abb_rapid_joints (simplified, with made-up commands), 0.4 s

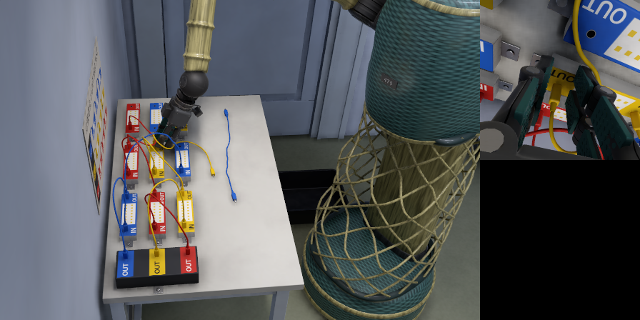R joints 127 37 13 113 -119 -33 108, 744 -395 51, 40 -17 -90, 39 92 0, 26. Torso joints 714. Camera 1385 810 1219, -46 -58 -68, -81 59 4
MoveAbsJ [127.3,37.2,13.3,112.6,-118.9,-33.5,107.7], v10, fine, tool0;
g_MoveTo 25.9;
Set_torso [714.2];

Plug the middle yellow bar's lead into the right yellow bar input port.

MoveAbsJ [133.5,37.5,14.1,115.6,-97.5,-37.1,97.6], v200, fine, tool0;
